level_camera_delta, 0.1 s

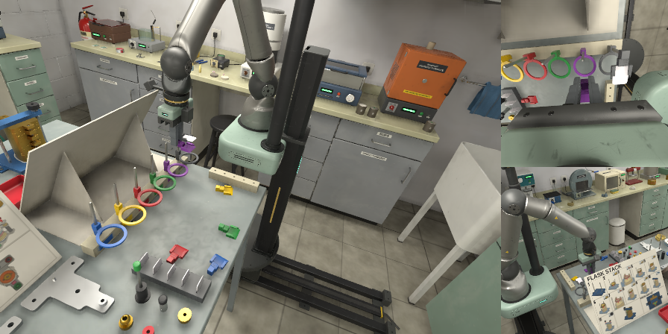R -164 424 683, -3 100 1, 31 0 95, 13. Base. Camera 591, 8 58 81, 99 -14 0

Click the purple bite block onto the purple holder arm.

R471499509501500501487 B500500500
